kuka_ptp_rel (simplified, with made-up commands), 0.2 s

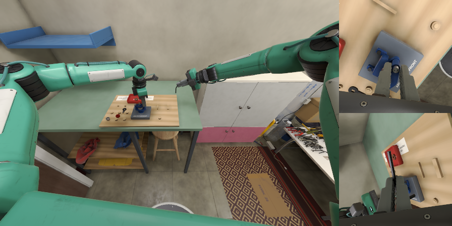R joints 117 11 -146 71 -141 -38 -15, 761 20 177, 21 84 -50, -11 -48 -87, 4. L joints 102 39 -106 90 99 -81 -14, 648 222 102, 0 0 -100, -89 -45 0, 14. Torso joints 581. Camera 138 10 536, 71 8 -70, 11 -99 0

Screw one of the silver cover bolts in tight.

R: GRIP(0.0)
L: PTP_REL {A1 0.83, A2 -0.22, A3 -1.19, A4 0.05, A5 0.61, A6 0.59, A7 25.83}
